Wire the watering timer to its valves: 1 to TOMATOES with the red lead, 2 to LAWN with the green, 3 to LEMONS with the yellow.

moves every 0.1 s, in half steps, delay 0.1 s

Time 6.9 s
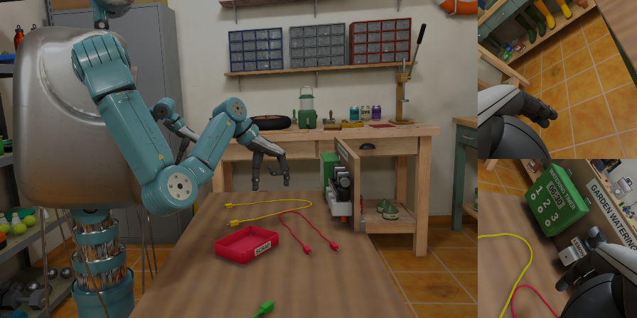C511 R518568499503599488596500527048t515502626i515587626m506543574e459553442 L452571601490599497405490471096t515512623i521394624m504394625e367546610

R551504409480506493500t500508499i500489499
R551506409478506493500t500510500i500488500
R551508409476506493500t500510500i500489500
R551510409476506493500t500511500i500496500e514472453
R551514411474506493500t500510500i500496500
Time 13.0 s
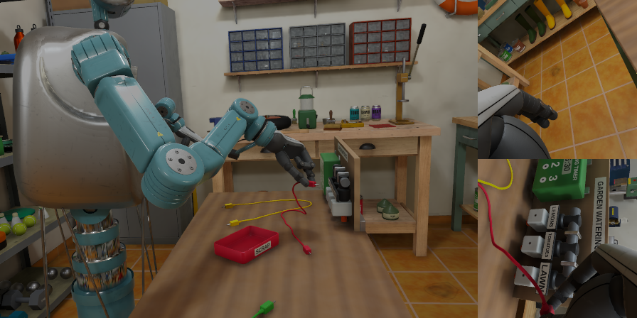C511 R536560473542577451576499564001t515536624i516558626m507545563e465540419 L452571601490599497405490471096t515512623i521394624m504394625e367546610

R477516559500460502500
R483522555502460500500
R489532549502460500500
R492538542500460500500
R500546534500460500500t501509497
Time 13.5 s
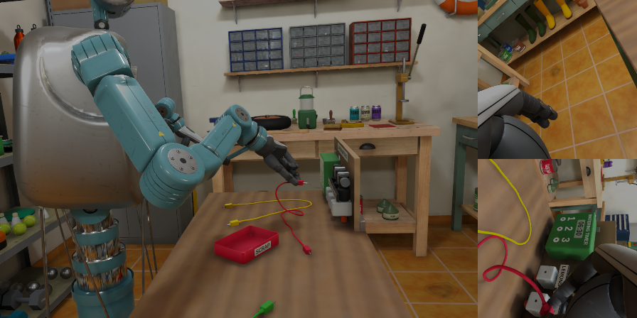C511 R531564491557577471545500589001t515536624i516558626m507545563e465539418 L452571601490599497405490471096t515512623i521394624m504394625e367546610

R507550526500460502500t502511497i502490497
R513548515500464502500t502512496i502488496
R514542507502472500500t502514495i502486495
R512530501502480500500t502512496i502488495
R508518498500488500500t501507498i501492497
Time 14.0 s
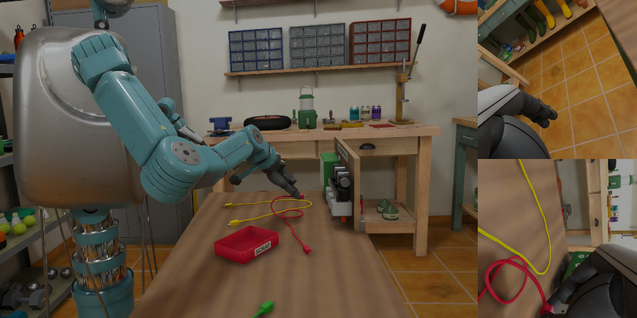C511 R533576498563577491514500599000t515536624i516558626m507545562e467536415 L452571601490599497405490471096t515512623i521394624m504394625e367546610

R504508498
hold
hold
hold
R514500497500502498500
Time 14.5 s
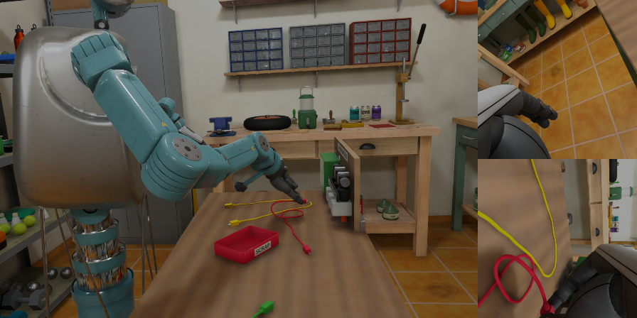C511 R534579498564577494509500600001t515536624i516559625m507545562e467534414 L452571601490599497405490471096t515512623i521394624m504394625e367546610

R530500496500504496500
R540498496500504494500
R540500496500504494500
R534500494500504494500
R522500497500504496500
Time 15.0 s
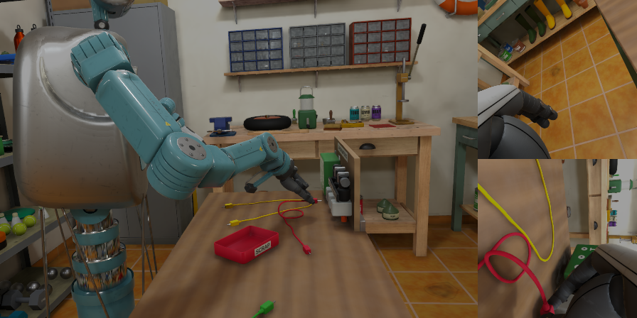C511 R542578497567574492512500599001t515536624i516559625m507545562e469534417 L452571601490599497405490471096t515512623i521394624m504394625e367546610

R510500499
hold
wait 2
R502498500500502500500
R504498500
R504498500502502500500
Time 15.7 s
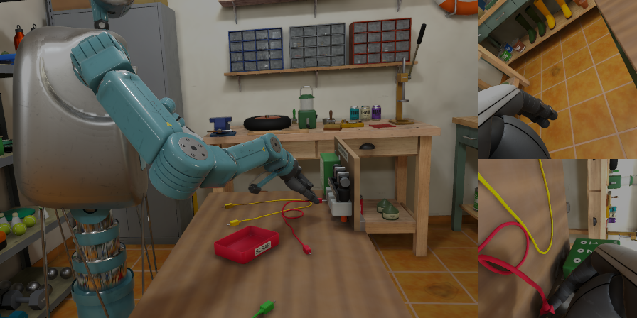C511 R544578496567573490514500599001t515536624i516559625m507545562e470535418 L452571601490599497405490471096t515512623i521394624m504394625e367546610

R506500500
R506500500
R506500500
R506500498
R506500498
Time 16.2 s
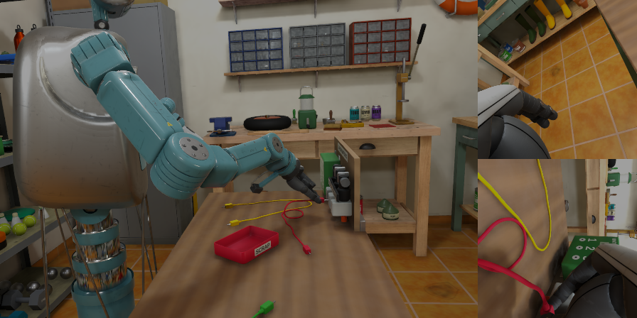C511 R545578496567573491515499599001t515536624i516559625m507545562e470535418 L452571601490599497405490471096t515512623i521394624m504394625e367546610

hold
R504500500
hold
Rt501509497
Rt501511497i501490497
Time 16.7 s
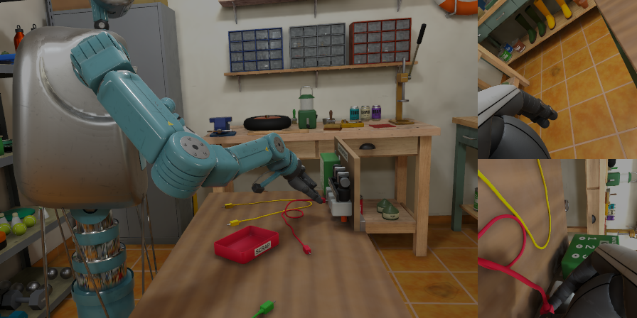C511 R546578496567573491515499599001t515536624i516558625m507545562e471535418 L452571601490599497405490471096t515512623i521394624m504394625e367546610

R502500498498498500500t502519493i503482493m500500501
R502500496496494500500t504529487i506472487m500500502
R504502496494494500500t505537480i508463479m500500501
R508502496494494500500t505538478i508462477
R510500495496494500500m500500499
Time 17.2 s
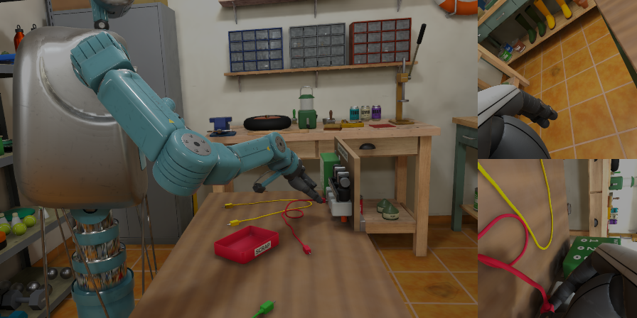C511 R546578496567573491512501599000t516537624i516558625m507545564e472533418 L452571601490599497405490471096t515512623i521394624m504394625e367546610

R512500495496494500500
R514500495496494500500
R516498493494494498500
R518498493494494498500
R522498491494494500500
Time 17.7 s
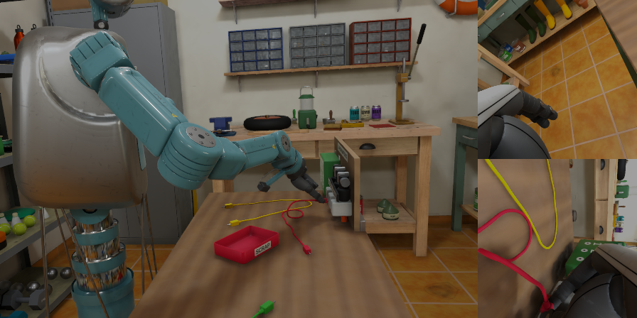C511 R548578495567574492507505600000t516539623i516558626m507545563e474530417 L452571601490599497405490471096t515512623i521394624m504394625e367546610

R524500491496494498500
R526500491496496498500
R516502491496498500500t504535480i508461476
hold
hold
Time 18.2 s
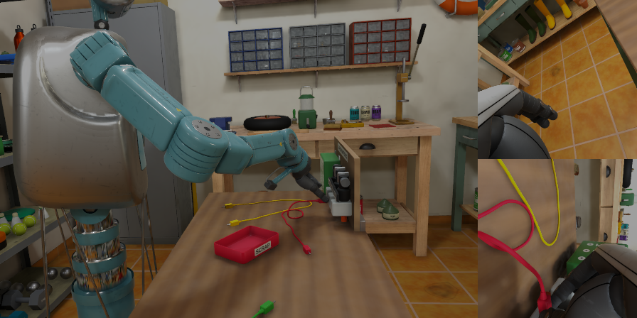C511 R550578495568573493501508600000t517539623i516559626m507545563e477528418 L452571601490599497405490471096t515512623i521394624m504394625e367546610

hold
R506502494t501527487i506468484
R502502498t500510496i502488496
R500502498t500499500i500501500
R498502500t500499500
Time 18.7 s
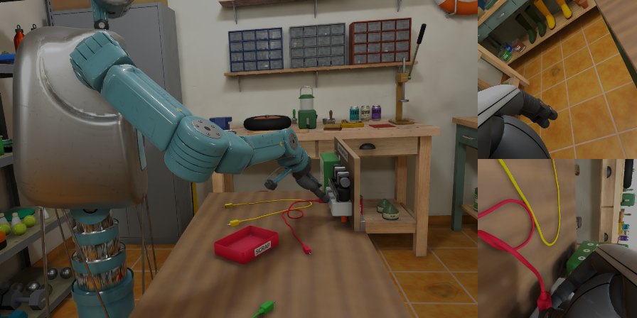C511 R550578495568573493501509600000t518539623i516560626m507545563e477528418 L452571601490599497405490471096t515512623i521394624m504394625e367546610

R494504500t500498500i500501500
R488504503504502502500t500498500i500501500
R484504503506504504500t500496499i499503499
R484504503506504502500
R486504503504504502500i500501500
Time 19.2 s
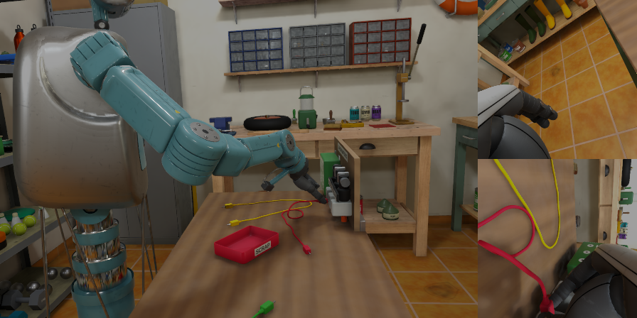C511 R548578495567574493502507600003t517536623i515563626m507545563e476529417 L452571601490599497405490471096t515512623i521394624m504394625e367546610

R486504503504504502500t499497501i500499500m500501503
R486504503504504502500m500500505
R486504501504504502500t498498502m500497506
R486502501506504504500t498499501m500498507
R486504501i500499500m499501504
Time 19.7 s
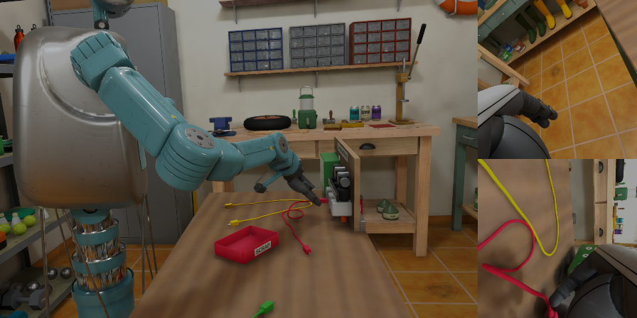C511 R545579496566575494506503600008t517531624i515564626m507544567e473531417 L452571601490599497405490471096t515512623i521394624m504394625e367546610

Rm499501504
hold
R500500500m500500502
Rt500504500i501494500m500500502
hold
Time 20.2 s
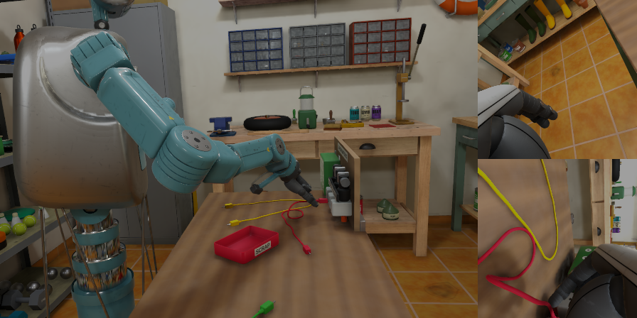C511 R543580496565576495507501600007t515531624i515563626m506544573e472532416 L452571601490599497405490471096t515512623i521394624m504394625e367546610

Rt500504500i501494500
Rt500504500i500494500
Rt500504500i500494500
Rt500504500i501494499
Rt500504500
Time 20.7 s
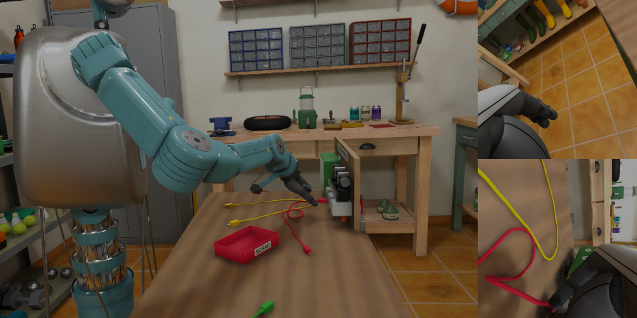C511 R543580496565576495507501600000t515537624i516554626m506544574e472532416 L452571601490599497405490471096t515512623i521394624m504394625e367546610

Rt500504500i501494498
Rt500505500
R500500500t499506500i500495499
R504498500t500506500i500499500
R508496500t500509497i501491497m500500499
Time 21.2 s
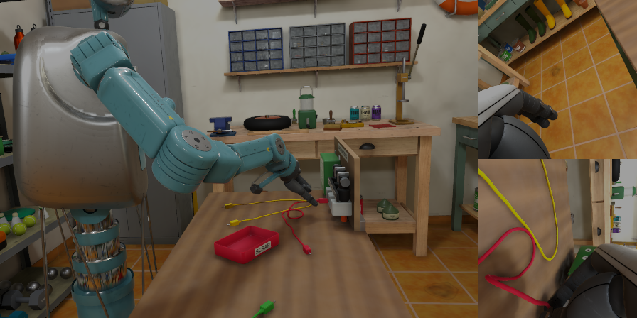C511 R543580496564576495507501600000t515540626i516553626m506544574e472532416 L452571601490599497405490471096t515512623i521394624m504394625e367546610

R512496499t501516494i503484494m500500497
R514496497t502523491i504478491
R518496495t502527489i505477489m500500497
R520496493t502530488i505475488m500500497
R524494493502502498500t502531487i505472486m500500497
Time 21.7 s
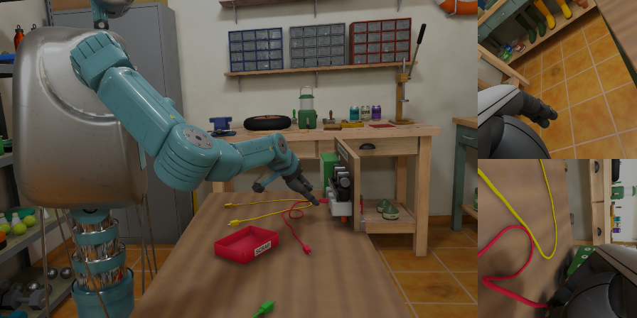C511 R544579496564577495507501600000t516540625i517552626m506544571e473531416 L452571601490599497405490471096t515512623i521394624m504394625e367546610

R528492491m500500497
R531492488m500500497
R535492488m500500497
R535490488m500500497
Rm500500497
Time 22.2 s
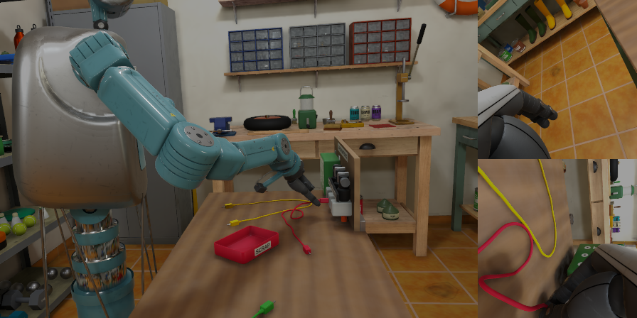C511 R545580496563578496507500600000t517542625i518552626m506544566e474530416 L452571602490599497405490471096t515512623i521394624m504394625e367546610

hold
Rm500501498
hold
R529490488t501528488i504473487
R518492493498506494500t501524490i504476489
R506496500498508494500t500522491i503478490
R496500504500510496500t500520492i503480491
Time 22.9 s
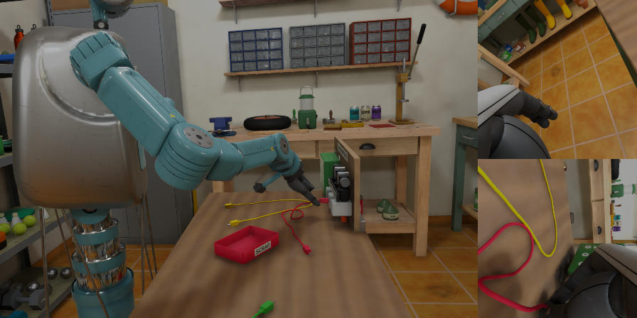C511 R544580496563577494508501600000t516542625i517552626m506545563e473531417 L452571601490599497405490471096t515512623i521394624m504394625e367546610

R488502507502508498500t501519493i503481492
R492502504502506498500t501518494i503482493
R494502502t500515495i502485494
R494502502500500500500i502483494
R496500502t501516494
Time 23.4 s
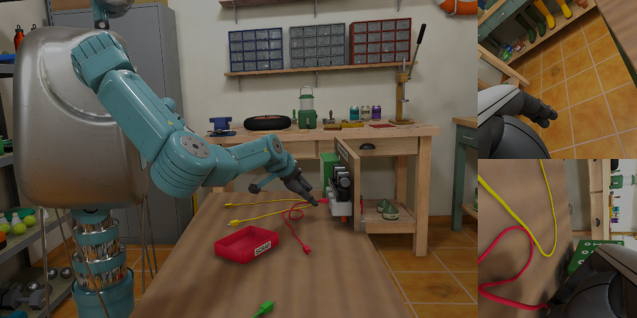C511 R543580496564576491514500599000t516542626i516553626m506545563e471534418 L452571601490599497405490471096t515512623i521394624m504394625e367546610

hold
R500500500500500500500
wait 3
Ri503484494
R496500502t500508497i501492497m500499503
R494500502t499495499i499504499m500498507
Rt499487499i498514500m500499507
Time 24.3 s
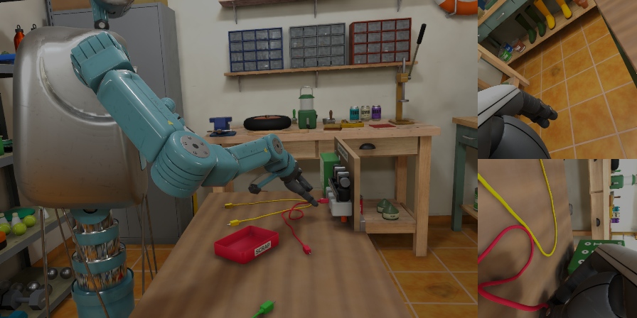C511 R543580496564576491514501599000t516542625i517553626m506545563e471534418 L452571601490599497405490471096t515512623i521394624m504394625e367546610

Rt500486499i499514499
Ri499511500m500500502
Ri499503500m500500502
Rt500499500m500500502
R498496500m500500502
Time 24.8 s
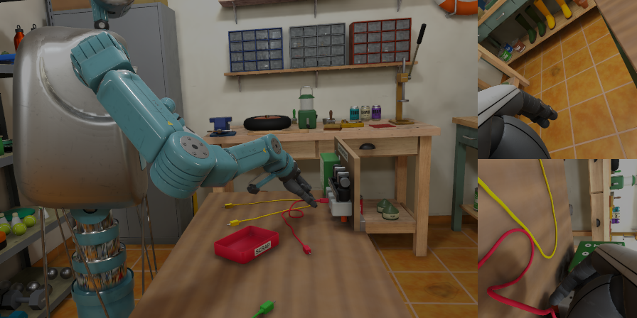C511 R542580497564576491513501599012t515528624i515566625m506543571e470534418 L452571601490599497405490471096t515512623i521394624m504394625e367546610

R484486499m500500502
R468474496500504500500m500500502
R457466486500516500500
R457464474500528502500
R464468462500536500500
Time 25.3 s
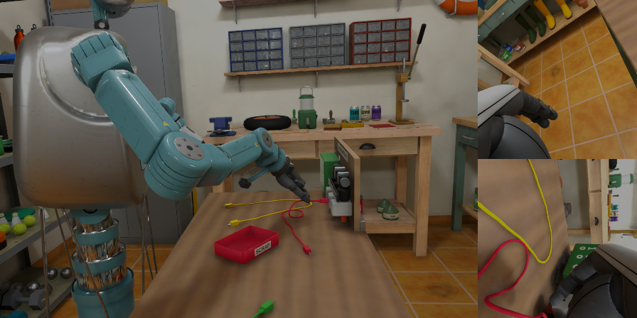C511 R537575495564576488518500598012t515528624i515566626m506543574e468535415 L452571601490599497405490471096t515512623i521394624m504394625e367546610

R471476453500540500500
R477482447500540500500
R483486441500540500500
R489492435498540500500
R494496432498542500500
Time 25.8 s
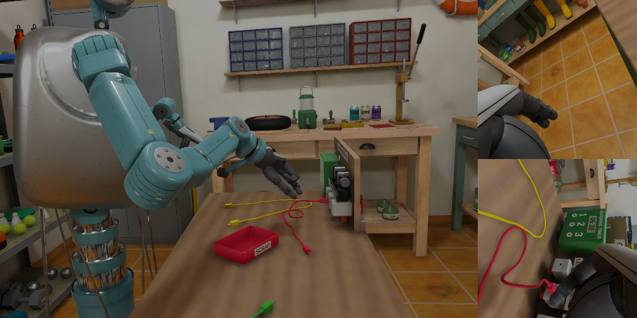C511 R529569482556577468550500587012t515528624i515566626m506543574e460538412 L452571601490599497405490471096t515512623i521394624m504394625e367546610

R498500430500542500500
R500506430500540500500
R502510432500540500500
R505512436500540500500
R507516440500540500500
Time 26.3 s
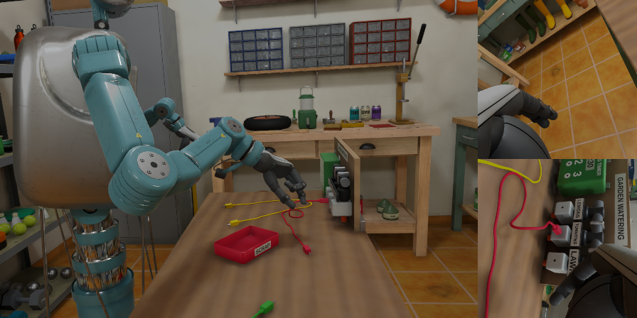C511 R527570465542577452575500566012t515528624i515566626m506543574e454539409 L452571601490599497405490471096t515512623i521394624m504394625e367546610

R509520445498540500500
R508522454498540500500
R508522464500540500500
R507522476500534500500e507518528
R505522486500528500500
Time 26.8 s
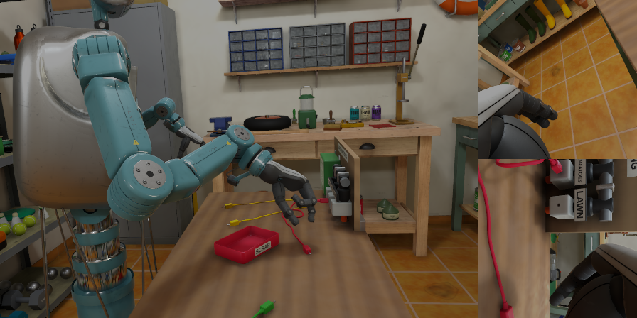C511 R528574450522577440594500534012t515528624i515566626m506543574e452543413 L452571601490599497405490471096t515512623i521394624m504394625e367546610

R504516494500520500500
R502510498500512500500
R500504500498506500500
hold
hold
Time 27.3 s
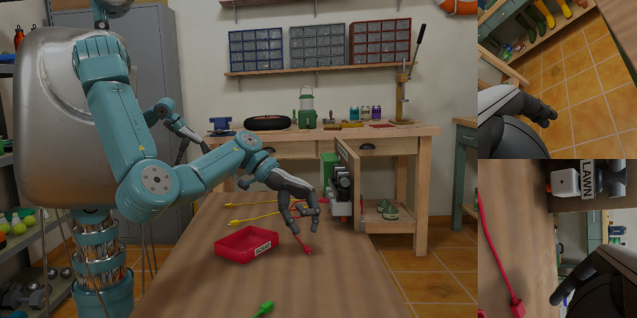C511 R529579447509577437599500515012t515528624i515566626m506543574e454546418 L452571601490599497405490471096t515512623i521394624m504394625e367546610

R500502500
R502516500
R502530500502502500500
R502542500502504498500
R502544500500504498500
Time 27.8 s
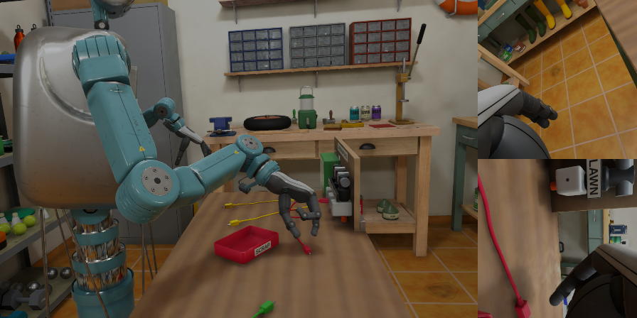C511 R529582447509577437599500514012t515528624i515566626m506543574e453546419 L452571601490599497405490471096t515512623i521394624m504394625e367546610

R502534500
R500522500500502500500
R500510500
hold
hold
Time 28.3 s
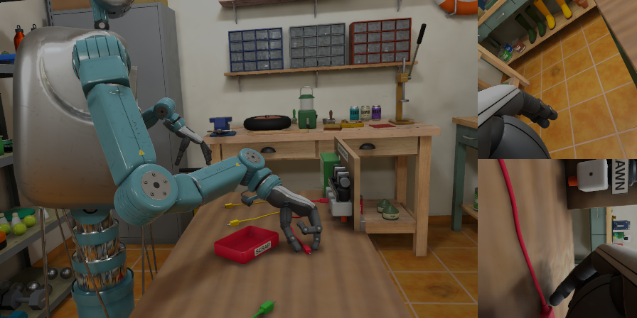C511 R529589447508577436599499511012t515528624i515566626m506543574e452548421 L452571601490599497405490471096t515512623i521394624m504394625e367546610

Rt501502500i501496500
Rt501504500i501494500
hold
Rt500504500i501493499
R498504498t500504500i501493499
Ri501493499
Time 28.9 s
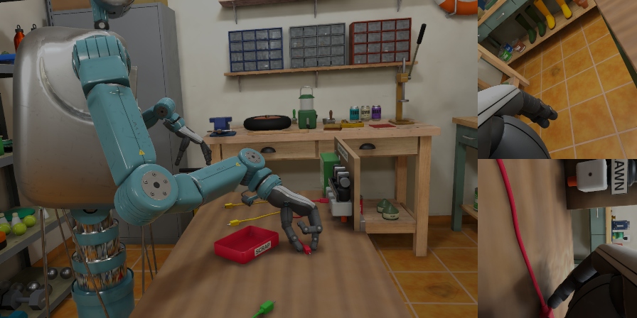C511 R529589447508577437599499511005t515532624i516561626m506543574e452548421 L452571601490599497405490471096t515512623i521394624m504394625e367546610

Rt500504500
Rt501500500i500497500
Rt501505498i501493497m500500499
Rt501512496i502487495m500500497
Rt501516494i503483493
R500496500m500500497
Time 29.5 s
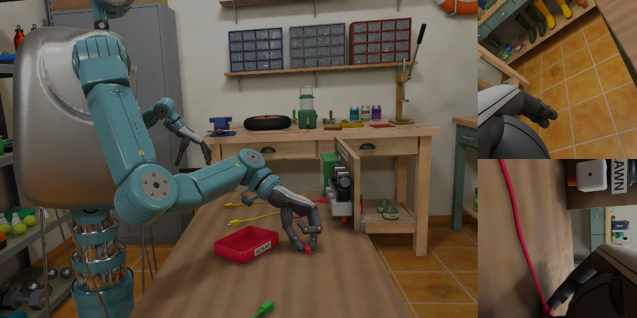C511 R529589447508577437599499512001t515534624i516557625m506543573e452548421 L452571601490599497405490471096t515512623i521394624m504394625e367546610

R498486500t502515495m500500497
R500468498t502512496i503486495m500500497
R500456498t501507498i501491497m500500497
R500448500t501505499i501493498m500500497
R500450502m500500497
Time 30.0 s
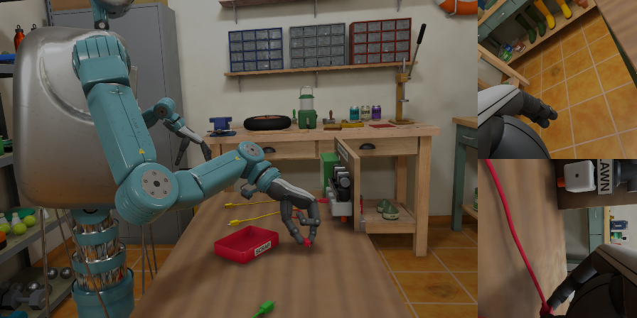C511 R529583447508577437599500512000t515535624i517557625m506544568e453547420 L452571601490599497405490471096t515512623i521394624m504394625e367546610

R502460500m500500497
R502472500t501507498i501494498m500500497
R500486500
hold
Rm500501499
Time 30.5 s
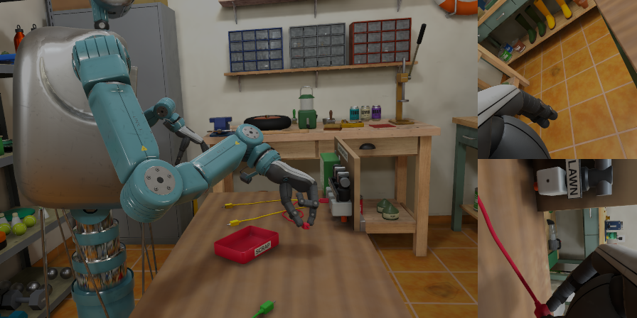C511 R529574447508577437599500512001t515534624i516557625m506544564e455546420 L452571601490599497405490471096t515512623i521394624m504394625e367546610

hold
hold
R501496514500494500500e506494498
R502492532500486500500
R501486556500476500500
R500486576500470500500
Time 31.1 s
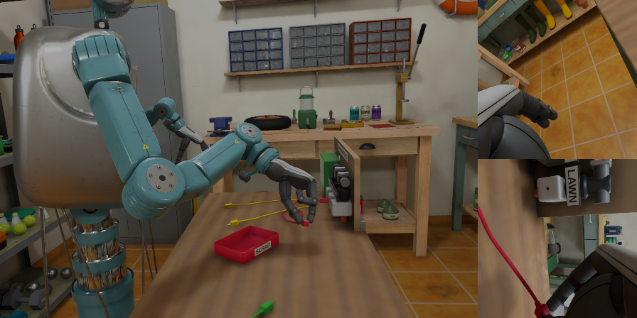C511 R530573450511577437599499516002t515534624i516557625m506545563e456545420 L452570601490599497405490471096t515512623i521394624m504394625e367545610

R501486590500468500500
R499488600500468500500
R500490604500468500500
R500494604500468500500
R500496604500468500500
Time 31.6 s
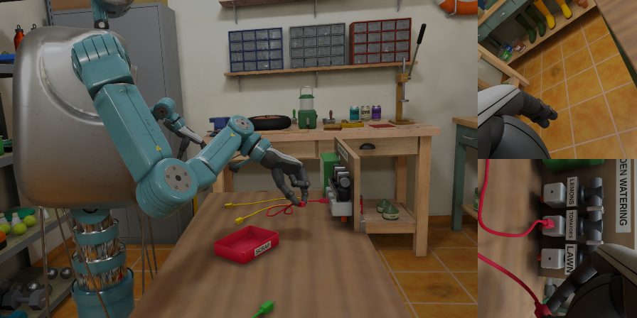C511 R531570474528577442590500543002t515534624i516557625m506545563e461548430 L452571601490599497405490471096t515512623i521394624m504394625e367546610

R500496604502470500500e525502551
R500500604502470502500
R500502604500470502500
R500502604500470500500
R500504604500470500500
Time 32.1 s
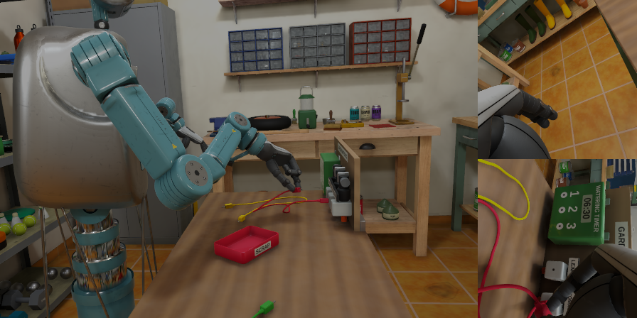C511 R532570502542577451575500566002t515534624i516557625m506545563e467549444 L452571601490599497405490471096t515512623i521394624m504394625e367546610

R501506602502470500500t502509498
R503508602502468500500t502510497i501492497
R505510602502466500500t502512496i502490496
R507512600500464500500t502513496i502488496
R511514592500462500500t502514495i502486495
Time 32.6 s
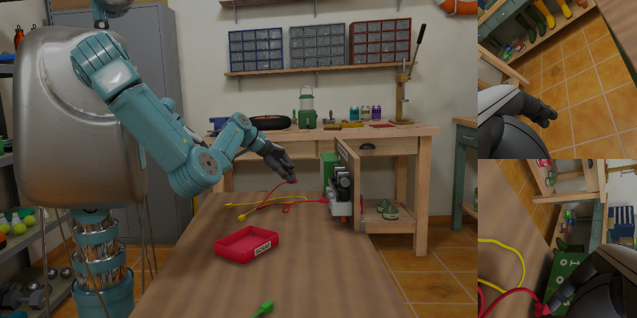C511 R533571529554577465554500584001t515535624i516557625m506545563e471547459 L452571601490599497405490471096t515512623i521394624m504394625e367546610

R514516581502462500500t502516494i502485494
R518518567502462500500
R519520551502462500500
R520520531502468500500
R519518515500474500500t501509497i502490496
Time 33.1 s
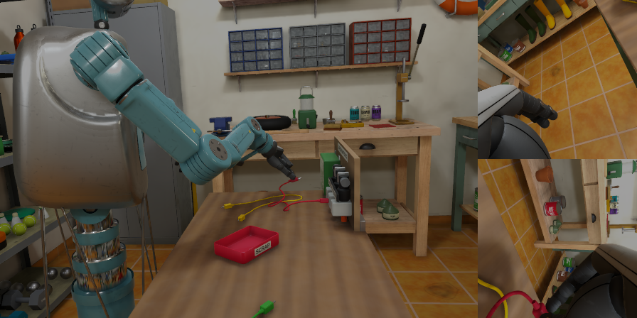C511 R537575549562576482527501596000t515537623i516556625m506545563e477542467 L452571601490599497405490471096t515512623i521394624m504394625e367546610

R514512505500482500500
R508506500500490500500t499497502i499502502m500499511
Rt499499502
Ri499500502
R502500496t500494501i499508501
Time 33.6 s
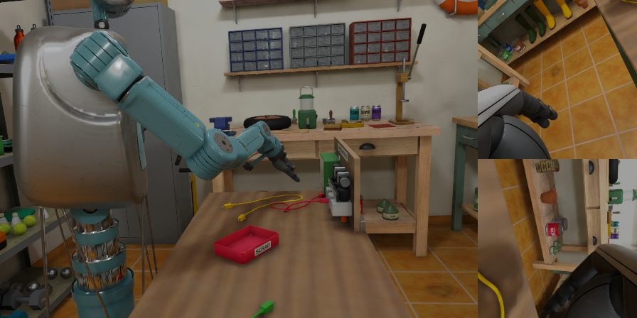C511 R540578552564576493510500600000t515539624i516553625m507543571e480539466 L452571601490599497405490471096t515512623i521394624m504394625e367546610

R509504485500496500500t500492500i499509500
R517508473500492500500
R524514461500488500500t500496500
R530518456500484500500
R532524454500480500500
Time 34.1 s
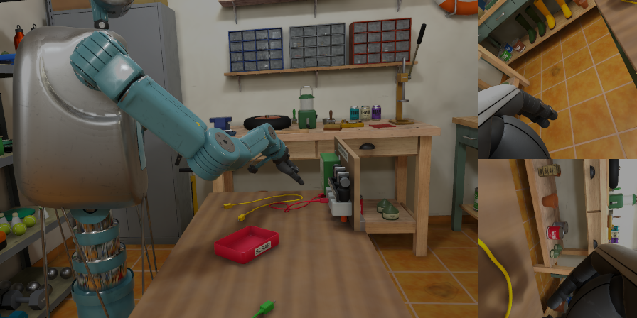C511 R543579549565576496506500600005t515532624i516561625m506544574e481538461 L452571601490599497405490471096t515512623i521394624m504394625e367546610

R534528458500478502500
R534534466500476502500
R537532474500478500500
R529524482500484500500
R520514491500490502500
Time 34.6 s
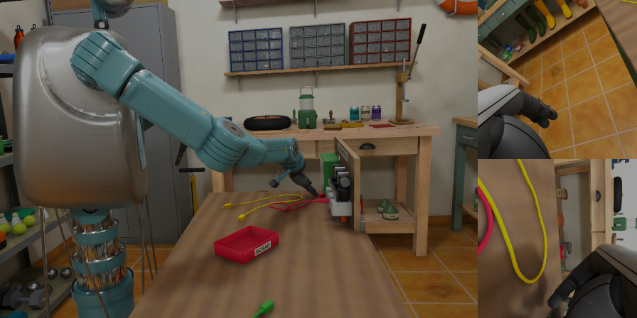C511 R551587539564576508487500599007t515531624i515562626m507544574e487531453 L452571601490599497405490471096t515512623i521394624m504394625e367546610

R508506498
R502504500500498500500
Ri500501500
Rt500504500i500496500
Rt500505500i500495500
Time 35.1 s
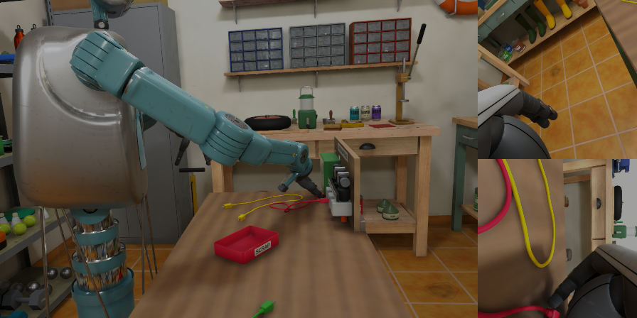C511 R555589537564576513481500598007t515531624i515562625m507544574e489529454 L452571601490599497405490471096t515512623i521394624m504394625e367546610

Rt500505500
Rt500505500i501493500
Rt500504500i501493500
R498506498t500505500i501492499
Rt500505500i501490498
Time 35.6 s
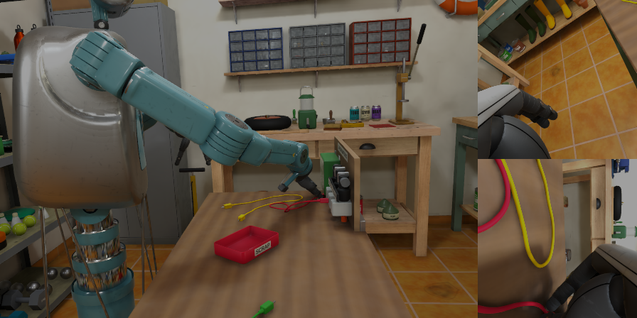C511 R555589537564576513480500598000t515537625i516558627m507544574e489529454 L452571601490599497405490471096t515512623i521394624m504394625e367546610

Rt500501500i501494499
Rt501505498i502490497m500500499
Rt501509497i502488496m500500497
R496506496
R488504493498504502500m500500497
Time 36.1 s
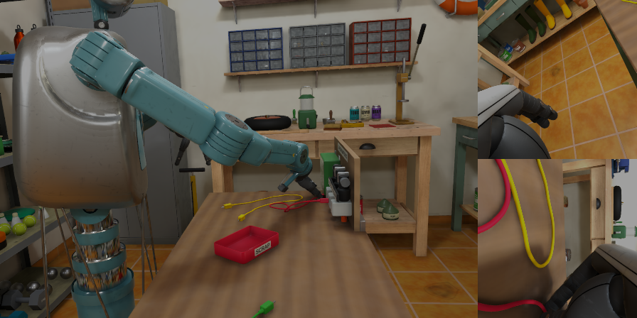C511 R555589537564576513481500598000t515538625i516554626m507544574e489529454 L452571601490599497405490471096t515512623i521394624m504394625e367546610

R475502487498506502500m500500497
R461500484500508502500m500500497
R451500481500512500500m500500497
R449500479500514500500
R455500480500514500500
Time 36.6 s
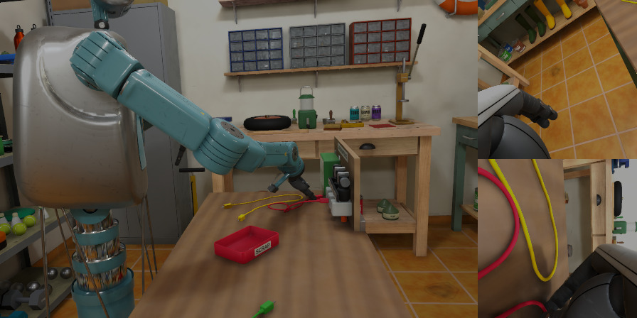C511 R548589534564577509486500599000t515539625i516554626m507544568e485533447 L452571601490599497405490471096t515512623i521394624m504394625e367546610

R467502486500510500500
R479504491500508500500t501508498i502490497
Rt501502499i501496499m500500502
Rt500494500i499507500m500499505
Rt500490499i498512499m500500506
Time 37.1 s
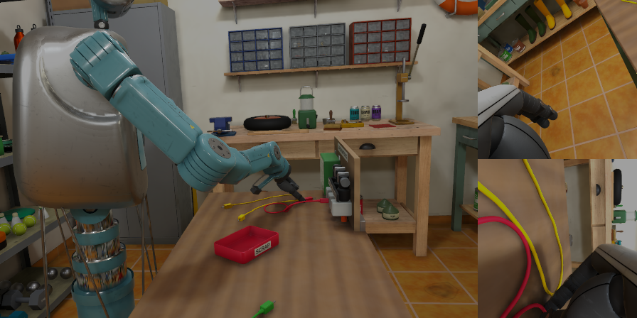C511 R540589531564576504495500600000t515538625i517553626m507544568e479539443 L452571601490599497405490471096t515512623i521394624m504394625e367546610

Rt500490499i498515499m500500505
Ri499515498
R500502500t500497500i499512498
Ri500508498
R500496500t501503500i500502500
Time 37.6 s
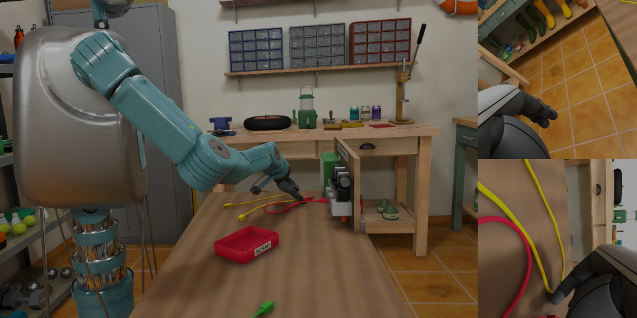C511 R540589531564577504495500600012t514528624i515567625m507544574e479539443 L452571601490599497405490471096t515512623i521394624m504394625e367546610

R502484502500496500500t501507499i501494500m500500499
R504470504500490500500t501511498i501489500m500500497
R508462504500478500500t501509498i501489499
R512464503500466500500t500494501i499503501m500500501
R514470503500460500500i499504502
